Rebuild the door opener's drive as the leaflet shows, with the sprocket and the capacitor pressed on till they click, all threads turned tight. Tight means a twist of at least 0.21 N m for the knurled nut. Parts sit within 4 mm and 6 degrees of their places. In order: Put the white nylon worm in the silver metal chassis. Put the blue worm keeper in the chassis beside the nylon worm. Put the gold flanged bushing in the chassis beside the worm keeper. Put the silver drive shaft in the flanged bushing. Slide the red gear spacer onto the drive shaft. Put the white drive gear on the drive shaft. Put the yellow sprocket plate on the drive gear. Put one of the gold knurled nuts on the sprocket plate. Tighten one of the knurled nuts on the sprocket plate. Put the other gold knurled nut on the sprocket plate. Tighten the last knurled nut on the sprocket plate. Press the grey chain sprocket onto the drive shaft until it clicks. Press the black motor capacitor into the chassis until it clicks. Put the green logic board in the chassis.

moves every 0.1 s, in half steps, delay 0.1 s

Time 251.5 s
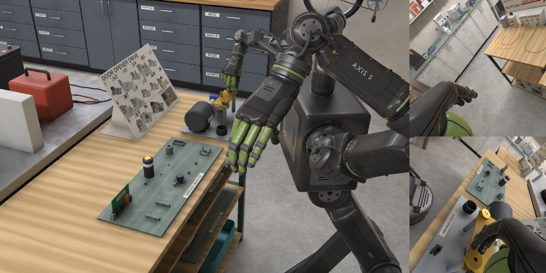C531 R529701694500600500454500411028t515525624i524568626m507568625r490540566l479539559e577645657 L518605417500600500574500568096t515512623i521394624m504394625r487393622l472396602e596597410

R500498500500504500500t501515496i499493498m499493497r500500497l501500497
R499498498500516500500t502518494i499491497m500491496r500500497
R499496498500530500500t502516495i499491497m500491497r500500497l501501497
R499496498500552500500t502517495i499490497m500491497r500500497
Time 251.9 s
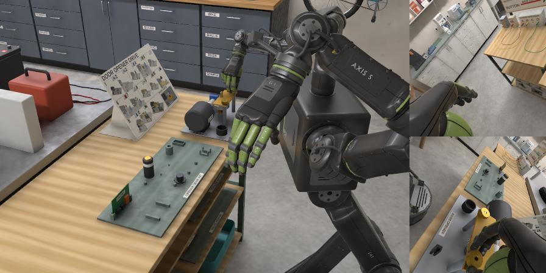C531 R529701694501600500450500413020t515531624i524566625m506566625r490540563l479539557e579645657 L518605417500600500574500568096t515512623i521394624m504394625r487393622l472396602e596597410

R499496498498572501500r500500497l500500498
R500494500498590501500r500500497l500500498
R500494500498600501500l500500498
R498494501499606503500r500501498l500501498
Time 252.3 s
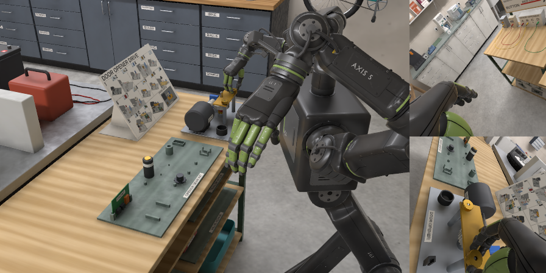C531 R529701694501600500410501456020t516531624i525566625m507566625r490540559l479540554e599644651 L518605417500600500573500568096t515512623i521394624m504394625r487393622l472396602e596597410

R498494501499604503500e571448461
R497494502499592503500
R497494502501578502500r499501499l500501499
R497494502500570500500
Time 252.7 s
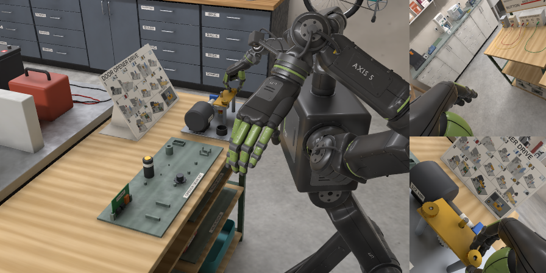C531 R529701693501600499402501519020t516531624i525566625m507565625r491541558l479540552e609635646 L518605417500600500573500568096t515512623i521394624m504394625r487393622l472396602e596597410

R497494502499556503500
R495494503501544502500t500518494r500501499
R495494503500538500500
R497496502500536500500
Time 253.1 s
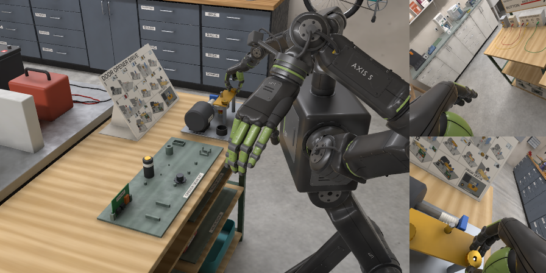C531 R529701693500600499419501558020t516530624i525565625m506564625r490542557l478541551e604617644 L518605417500600500574501568096t515512623i521394624m504394625r487393622l472396602e596597410

R496496501500536500500e447444493
R497498499497540499500e488490501
R497498499497558499500
R497498502499578498500
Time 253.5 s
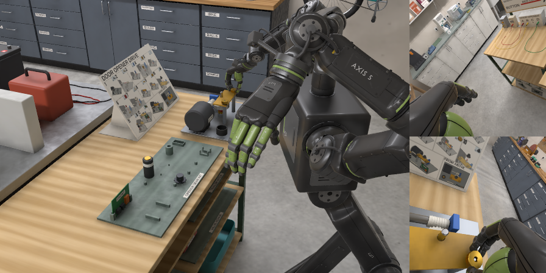C531 R529701693500600499438501578020t514530624i524564625m506565625r490542556l478541551e595606643 L517605417500600500574500568096t515512623i521394624m504394625r487393622l472396602e596597410

R497498502499590498500e483536524
R497498502499602498500t504519494i498492498r500501499
R497498502499600498500
R497500502501590497500
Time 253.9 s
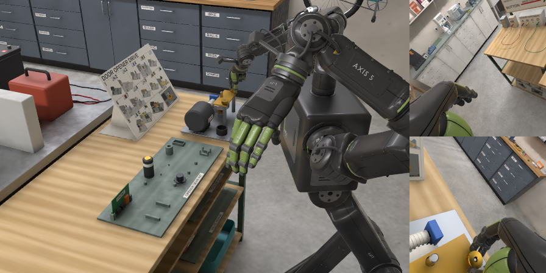C531 R529701693499600499497501600020t513530624i524564625m506565625r490543556l478541551e592613647 L518605417500600500573500568096t515512623i521394624m504394625r487393622l472396602e596597410

R498500501498572497500
R498500501498552497500
R498500501499530498500
hold
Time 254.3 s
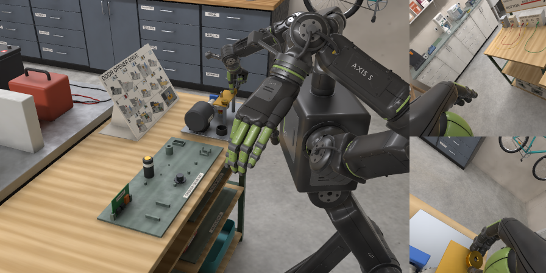C531 R529701694499600500548501587020t513530624i524564625m506565625r490543556l478541551e583619652 L518605417500600500574500568096t515512623i521394624m504394625r487393622l472396602e596597410

Rt505519494
hold
Rt505518494m500493498
Rt502509498i499496499m500496499
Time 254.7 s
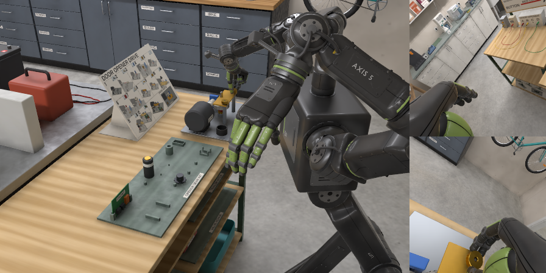C531 R529701694499600500553500585020t514530624i524564625m506565625r490543556l478541551e582620653 L518605417500600500574500568096t515512623i521394624m504394625r487393622l472396602e596597410

Rt499500500i500501500m500501500
R498500501499492498500t500498500i500502500m500502500
R499500498499478498500t500496500i500504500m500504500
R499498498502460499500t500496500i500505500m500504500
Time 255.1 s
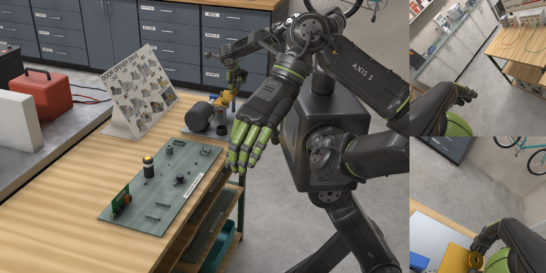C531 R528701694499600500549501587025t513527624i524566625m506567625r490543556l478541551e582620653 L518605417500600500574500568096t515512623i521394624m504394625r487393622l472396602e596597410

R500496500503442501500t500497500i500503500
R502496499503424501500t501498500i500502500m500501500r500498504l500500502
R501496497503410501500l500499503
R501496497503406501500t501499500m500501500r500498507l501498506
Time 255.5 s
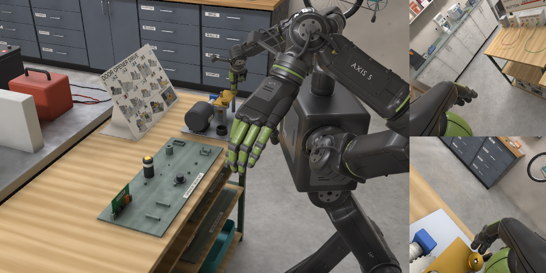C531 R528701694500600500495500600032t514524624i524570625m506570625r490541559l478541553e592613647 L518605417500600500574500568096t515512623i521394624m504394625r487393622l472396602e596597410

R501498497503406501500
R500498500503416501500r500500504l500500503e518476480
R501496502503440501500r500500502l500500502
R498496501503458501500r500500502e477470491
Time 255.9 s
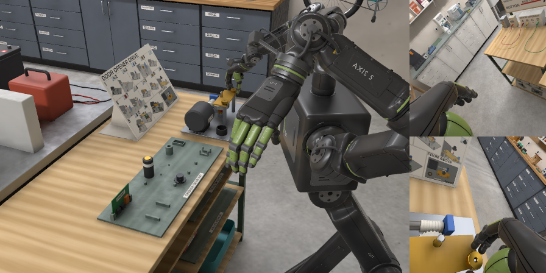C531 R529701693500600499443501582033t514523624i524570625m506571625r490541564l478540558e596609644 L518605417500600500573500568096t515512623i521394624m504394625r487393622l472396602e596597410

R499496503503466501500e492490498
R499496506503466501500l500500501
R499498503502466499500
R502500499502458499500
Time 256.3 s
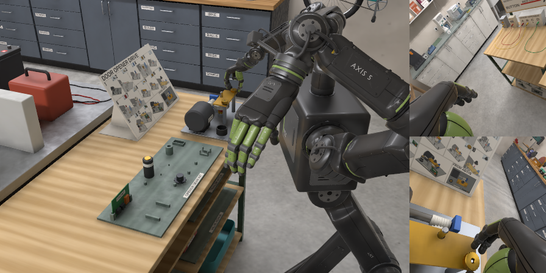C531 R529701694500600500422500562033t514523624i524570625m506571625r490541566l478539559e600612644 L517605417500600500574500568096t515512623i521394624m504394625r487393622l472396602e596597410

R502498499502450499500
R499498498502444499500
R496500498502440499500
R496500498502426499500
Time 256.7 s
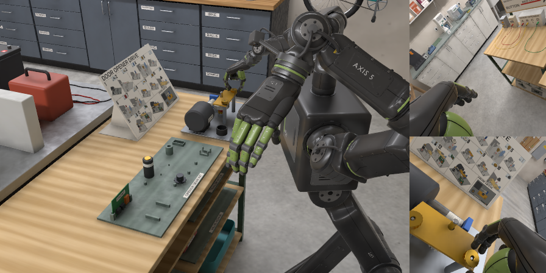C531 R529701694500600500405500533033t514523624i524570625m506571625r490541566l478539559e608628645 L518605417500600500574500568096t515512623i521394624m504394625r487393622l472396602e596597410

R498498497503414498500
R498500497503406498500
R499500498502402499500
R499498498502410499500
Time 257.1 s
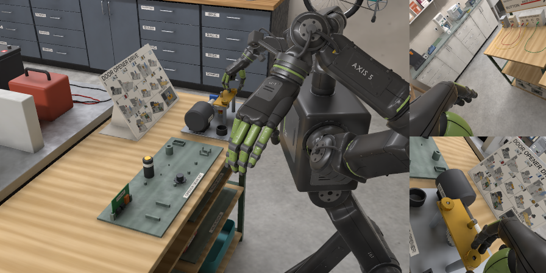C531 R529701694500600500405500470033t514523624i524570625m506571625r490541566l478539559e603643650 L518605417500600500574500568096t515512623i521394624m504394625r487393622l472396602e596597410

R498500497502422499500
R499500496503442498500
R499498496502460499500
R501498497502478499500
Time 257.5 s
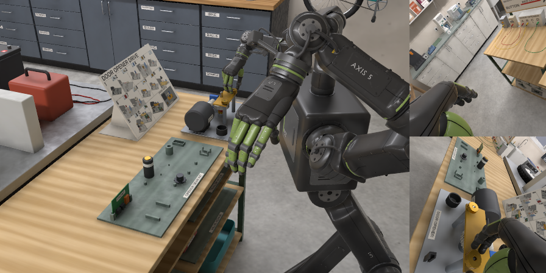C531 R529701694499600500434499425033t514523624i524570625m506571625r490541566l478539559e585645656 L517605417500600500574500568096t515512623i521394624m504394625r487393622l472396602e596597409

hold
hold
Rt501505500i500496500m500496500
R499498498501502497500t501511500i500489500m500489500
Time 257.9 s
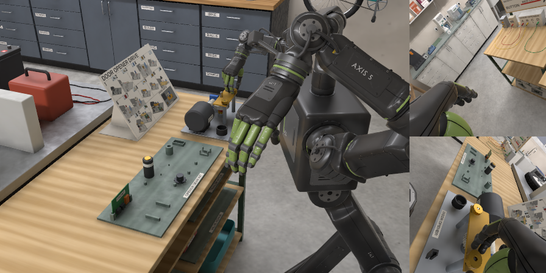C531 R529701694500600500437500423033t515523624i524570625m506571625r490541566l478539559e584645656 L518605417500600500574500568096t515512623i521394624m504394625r487393622l472396602e596597410

R499498498t500503500i500497500m500497500
R499498498500504500500t500504499i499499499l501500499
R500498500500514500500t501511496i499496498m500497497r500500497l501500497
R500498500500528500500t502518494i499492497m500493496
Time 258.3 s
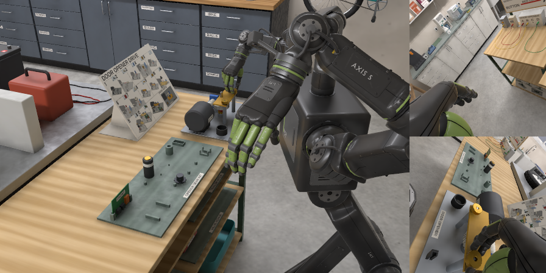C531 R529701694500600500435500424024t515529624i524567625m506567625r490541565l479539559e584645656 L518605417500600500574500568096t515512623i521394624m504394625r487393622l472396602e596597410

R500498500500546500500t502516495r500500497l500500497
R499496498498564501500t502516495i498490497m499491497r500500497l500500498
R500494500498582501500m499491498l501501498
R500494500498594501500m500492498r500500497l501501498
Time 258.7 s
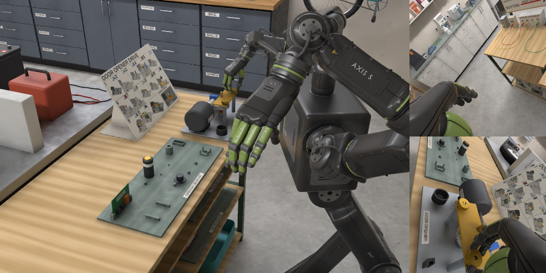C531 R529701694501600500411501455020t515531623i524567625m506566624r490540561l479540555e594645653 L518605417500600500574500568096t515512623i521394624m504394625r487393622l472396602e596597410

R498496501498598501500i498489498l500501498e567450464
R498494501498596501500r500501497l500500498
R497494499498584501500
R496496501499568503500i498489497l500501498
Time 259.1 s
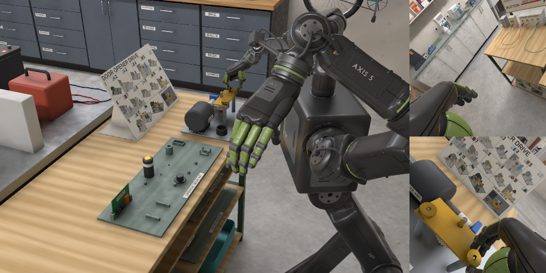C531 R529701693501600499404502529020t516531624i524566626m506565624r490541558l479540552e608631645 L518605417500600500573500568096t515512623i521394624m504394625r487393622l472396602e596597410

R497496502501560502500t500514496i499491497m500495498r499501498
R497494502500552500500t501516495i499491497e457408493
R496496501500542500500t501518494i498491497r500501499
R495496503501534502500r500501500
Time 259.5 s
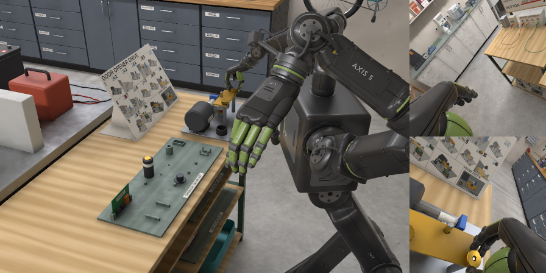C531 R529701693501600499420501561020t515530624i524565625m506564624r490542556l478542551e603616644 L518605417500600500574500568096t515512623i521394624m504394625r487393622l472396602e596597410

R497496502498532501500
R496498501498530501500e452460494
R496498501498530501500
R496498501497536499500
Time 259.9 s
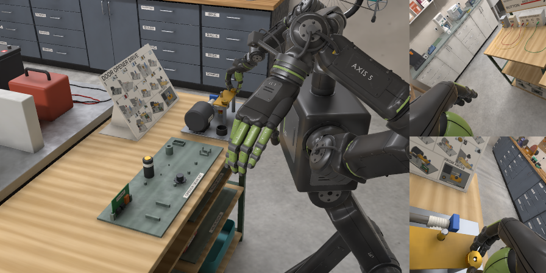C531 R529701693500600499436501577020t513530624i524565625m506565624r490543556l478542551e590603642 L518605417500600500574500568096t515512623i521394624m504394625r487393622l472396602e596597410

R497500502499560498500
R497500502499584498500t506518494m499494498
R497498502499598498500
R497500502499600498500
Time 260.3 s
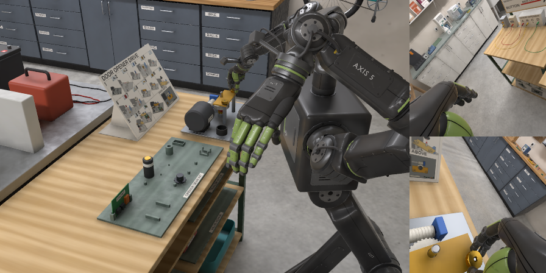C531 R529701693499600499480501598020t513530624i524565625m506565624r490543556l478542551e593608645 L518605417500600500574500568096t515512623i521394624m504394625r487393622l472396602e596597410

R497500502499590498500
R497500502498578497500
R498500501498560497500
R498500501499542498500
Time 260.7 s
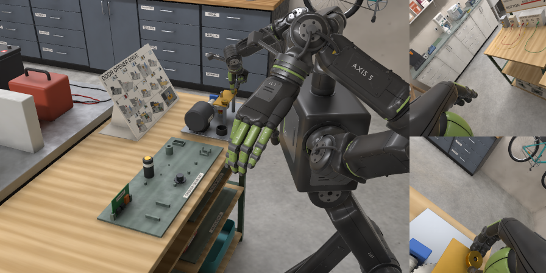C531 R529701693499600500540500591020t514530624i523565625m505565624r490543556l478542551e584614650 L518605417500600500573500568096t515512623i521394624m504394625r487393622l472396602e596597410

R498500501499524498500
hold
hold
Rt504515496i499494498m500496499
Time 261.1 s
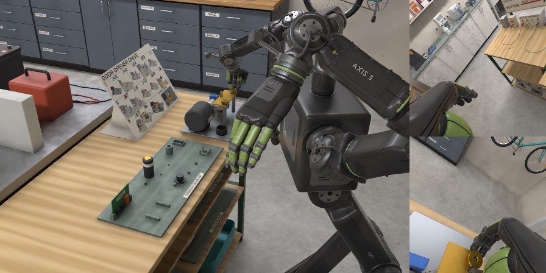C531 R529700694499600500553500585020t514530624i523565625m505565624r490543556l478542551e580617652 L518605417500600500574500568096t515512623i521394624m504394625r487393622l472396602e596597410

R498500501500496500500t502506499i500497500m500498500
R498500501500486500500t500499500i500501500m500501500
R498500501500472500500t500497500i500503500m500503500
R498500501500452500500t500497500i500504500m500504500
R500498500500436500500
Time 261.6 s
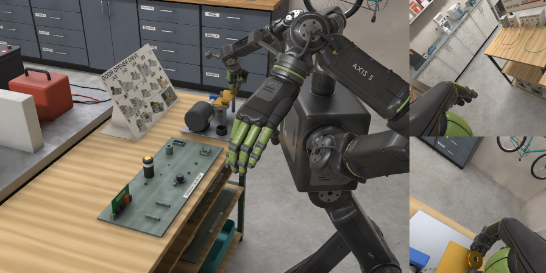C531 R528701694499600500544500590024t513527624i524566625m505566624r490543556l478542551e582616651 L518605417500600500574500568096t515512623i521394624m504394625r487393622l472396602e596597410

R502498499502418499500i500501500m500501500
R502496499503406501500
R502496499503404501500
R502496499503408501500
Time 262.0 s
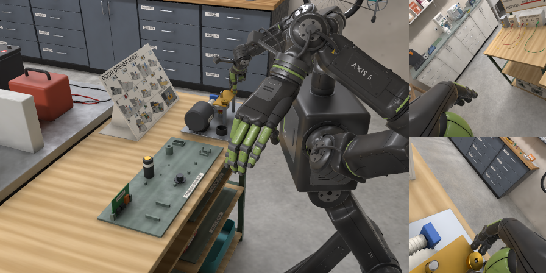C531 R528701694500600499487501599029t514525624i524569625m505569624r490543556l478542551e591609646 L518605417500600500574500568096t515512623i521394624m504394625r487393622l472396602e596597410

R500496500503430501500t501499500r500499502l500499501
R498496501503454501500t501498500i500501500m501501500r500497503l500499503
R498498501503466501500r500498506l501497504e482482495
R498496504503472501500i500501500m501502501r500499504l501499505e514510500
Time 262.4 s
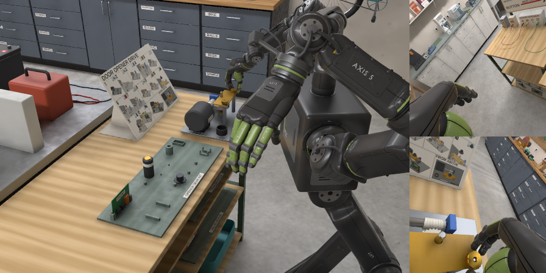C531 R529701693500600499439501579030t514524624i524569625m505569624r490541558l478541552e591603643 L518605417500600500574500568096t515512623i521394624m504394625r487393622l472396602e596597410

R501496504503472501500r500500503
R500498500500470500500i500501500r500500502l500500503
R502498499500466500500r500500502
R500498500502456499500r500500502l500500502
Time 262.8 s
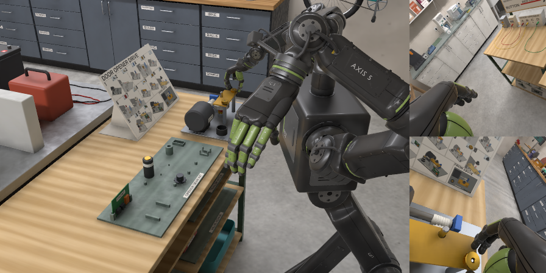C531 R529701694500600499423501564032t514524624i524570625m506571625r490540563l479539557e599611643 L518605417500600500574500568096t515512623i521394624m504394625r487393622l472396602e596597410

R499500498503446498500r500500502
R496500498502442499500
R496498498502430499500
R499498498503416498500
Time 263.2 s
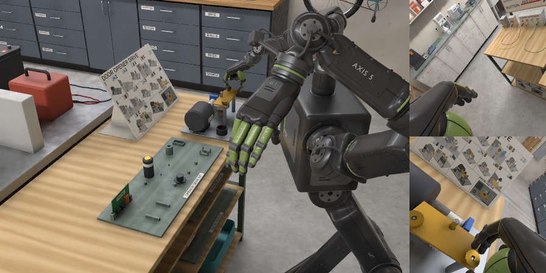C531 R529701694500600499405501532033t514523624i524571625m506571625r490540565l479539559e609631645 L518605417500600500574500568096t515512623i521394624m504394625r487393622l472396602e596597410

R499500498504406499500
R499500498502402499500
R498498497502406499500
R498500497502416499500
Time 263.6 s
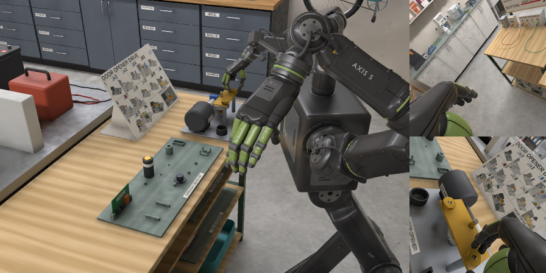C531 R529701694500600499406500466033t514523624i524571625m506571625r490540566l479539559e599644651 L518605417500600500574500568096t515512623i521394624m504394625r487393622l472396602e596597410

R498500497503436498500
R499500496503454498500
R501498497502474499500
hold
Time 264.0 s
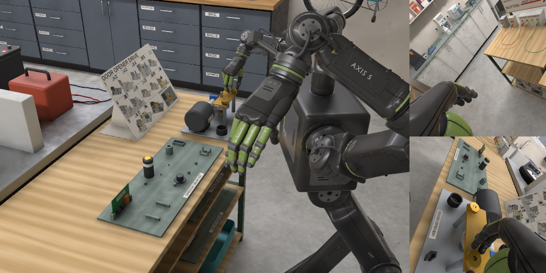C531 R529701694500600500434500425033t514523624i524571625m506571625r490540566l479539559e586645656 L517605417500600500574500568096t515512623i521394624m504394625r487393622l472396602e596597410

R499498498501498497500
R499500498
R499498498500500500500m500499500
Rt501511500i500489500m500489500
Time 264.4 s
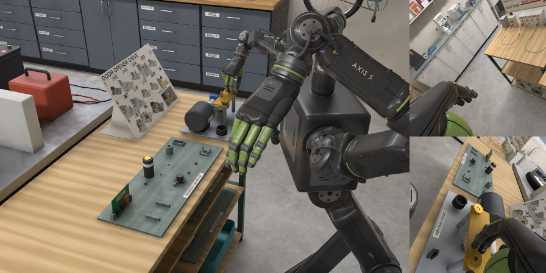C531 R529701694501600500437501422033t514523624i524571625m506571625r490540566l479539559e584645656 L518605417500600500574500568096t515512623i521394624m504394625r487393622l472396602e596597410

R501498497m500489500
R499498498500502500500t501500500i499500500m500500499
Rt501503498i499501499m500500498r500500499l500500499
R500500500500510500500t501511496i499497498m500496497r500500497l500500497
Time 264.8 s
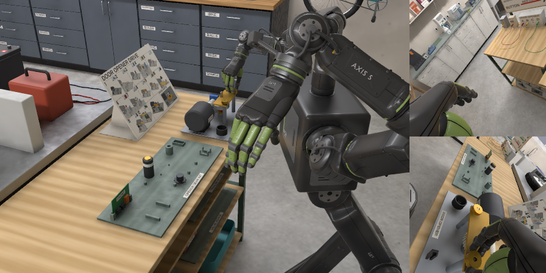C531 R529701694500600500437500423023t515528625i524566626m506566626r490540566l479539559e584645656 L518605417500600500573500568096t515512623i521394624m504394625r487393622l472396602e596597410

R499498498500522500500t501517495i499492498m499492497l501500497
R501496497500540500500t501514496i499492498r500500497
R499496498500558500500t502515496i499490498m499490497r500500497l501501498
R500496500498576501500i499490497l501501498
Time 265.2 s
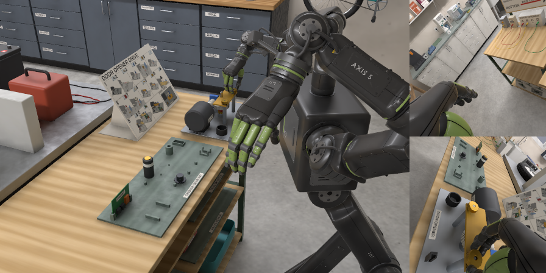C531 R529701694501600500425500434020t515531623i524567625m506566625r490540562l479539556e589645655 L518605417500600500574500568096t515512623i521394624m504394625r487393622l472396602e596597410

R500496500498590501500t501516495r500500497l500500498e579476467
R500496500498596501500l500500498
R498496501498598501500r500501497l500500498
R498496501499588503500
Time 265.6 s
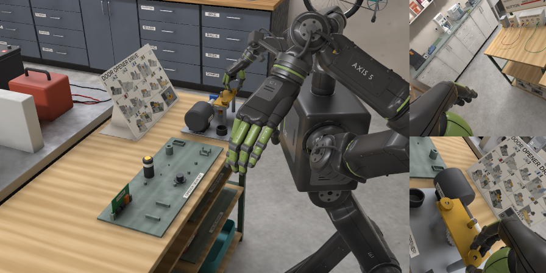C531 R529701693501600499400501490020t516531624i524566625m505565625r490540559l479540554e605640649 L518605417500600500573500568096t515512623i521394624m504394625r487393622l472396602e596597410

R497494502501572502500l500501498
R497496502500560500500
R497496502500554500500r499501499
R497496502501546502500e440400490
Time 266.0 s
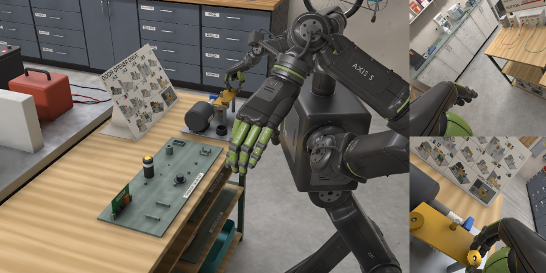C531 R529701693501600499411501545020t516530624i524566625m505564625r490541557l478541551e607624645 L518605417500600500573500568096t515512623i521394624m504394625r487393622l472396602e596597410

R497496502501540502500e433412490
R496496501498536501500m501493497r500502499l500501500e441436492
R496498501498534501500e462466497
R496498501498534501500e498500501
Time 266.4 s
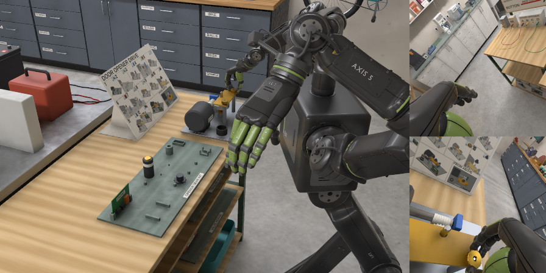C531 R529701693500600499429501570020t515530624i524565625m506564625r490542556l478541551e595606643 L518605417500600500574500568096t515512623i521394624m504394625r487393622l472396602e596597410

R497498499497540499500
R497498499499560498500
R496500501499584498500e485524520
R496500501499598498500
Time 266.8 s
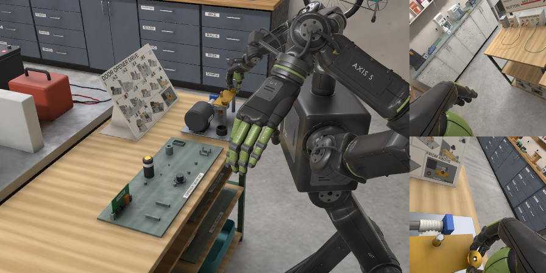C531 R529701693500600499463501593020t514530624i524565625m507564625r490543556l478542551e594610645 L518605417500600500574501568096t515512623i521394624m504394625r487393622l472396602e596597410

R496500501499600498500
R496500501499590498500
R497500499497578499500t504518494i498493498
R498500501497560499500
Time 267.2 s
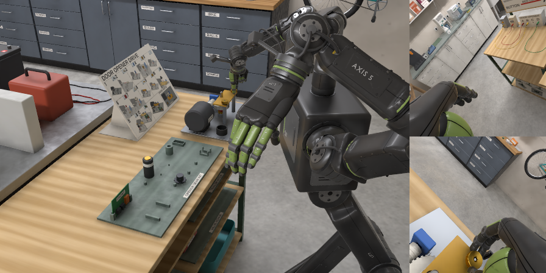C531 R529701694499600500523500597020t513530624i524564624m507565625r490543556l478542551e587614649 L518605417500600500574500568096t515512623i521394624m504394625r487393622l472396602e596597410

R498500501499542498500
R497500499499522498500
R497500499499508498500
hold
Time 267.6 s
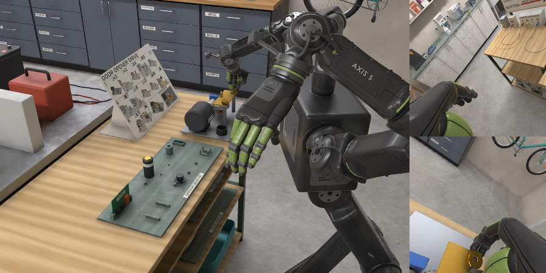C531 R529701694499600500552500585020t514530624i523565625m507564625r490543556l478542551e581618652 L518605417500600500574500568096t515512623i521394624m504394625r487393622l472396602e596597410

hold
Rt502510497i499496499m500495498
R498500501500498500500t500501500i500499500m500499500
R498500501500486500500t500498500i500502500m500502500
R497500499500472500500t500497500i500504500m500504500
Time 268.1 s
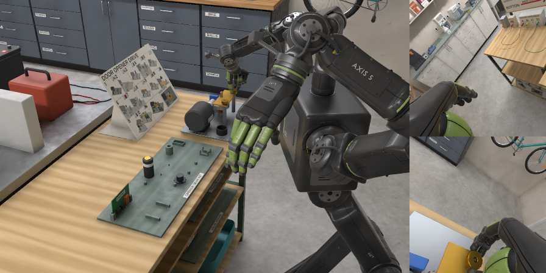C531 R529701694499600501552500586022t514528624i524565625m507565625r490543556l478542551e581618652 L518605417500600500574500568096t515512623i521394624m504394625r487393622l472396602e596597410

R499500498500452500500t500497500i500504500m500504500
R499498498502434499500i500501500
R502496499502418499500r500499501l500499501
R501496497503408501500t501498500i500501500m500501500r500499502l500500503
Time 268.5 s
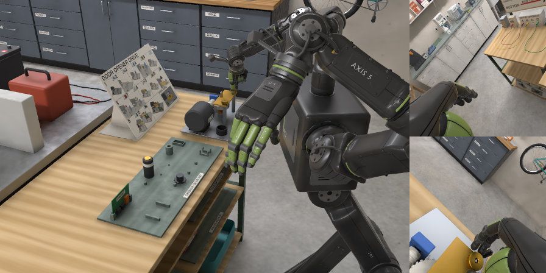C531 R528701694500600500514500599029t513525624i523569625m507569625r490543556l478542551e586614649 L518605417500600500573500568096t515512623i521394624m504394625r487393622l472396602e596597410

R501496497503404501500m500501500r500498506l501498504
R501498497503404501500r500499504l500499503
R500496500503426501500l501498505
R499496503501452502500i500501500r500500502
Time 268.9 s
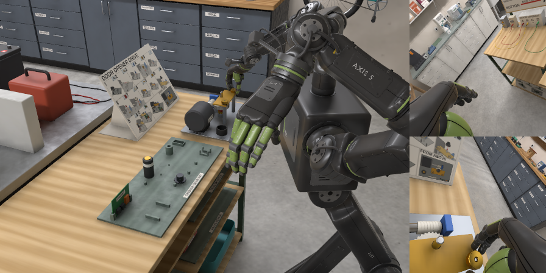C531 R529701693500600499448501585032t514523624i524570625m507570625r490541561l478540555e594608644 L518605417500600500573500568096t515512623i521394624m504394625r487393622l472396602e596597410

R499496503501464502500m500501500e489486495
R499496503503468501500r500500502l500500502
R499496503503468501500r500500502
R501498502502466499500r500500502
